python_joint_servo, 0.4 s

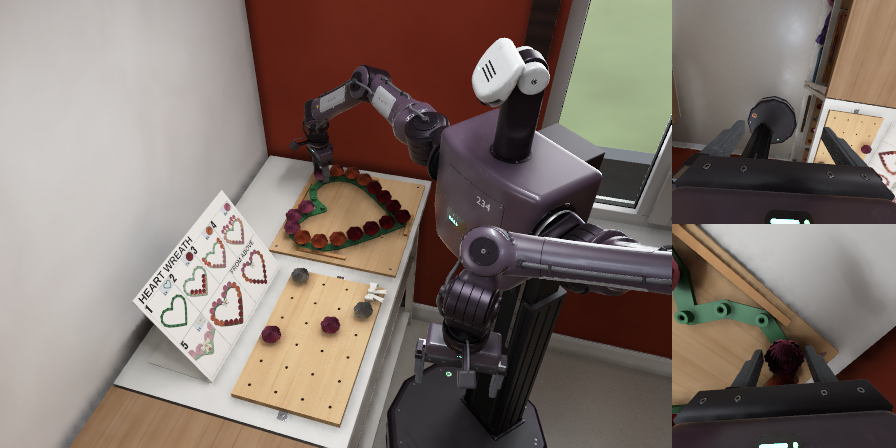R joints 76 98 -139 50 -34 37 -116, 80 -780 32, 0 0 -100, -5 -100 0, 60. L joints 165 50 -141 125 -79 42 -165, 371 257 385, 0 0 -100, 72 -70 0, 110. Torso joints 803. Base. Camera 768 614 1213, -34 -65 -67, -87 50 -4
right.servo_j([1.319, 1.711, -2.431, 0.869, -0.593, 0.653, -2.030])
right.gripper.move(0.060)
left.servo_j([2.883, 0.867, -2.462, 2.186, -1.371, 0.727, -2.885])
left.gripper.move(0.110)
torso.move(0.803)
base.move(0.000, 0.000, 0.000)

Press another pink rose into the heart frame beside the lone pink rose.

right.servo_j([1.132, 1.876, -1.969, 1.061, -0.872, 0.486, -2.188])
left.servo_j([2.883, 0.869, -2.463, 2.187, -1.371, 0.726, -2.885])
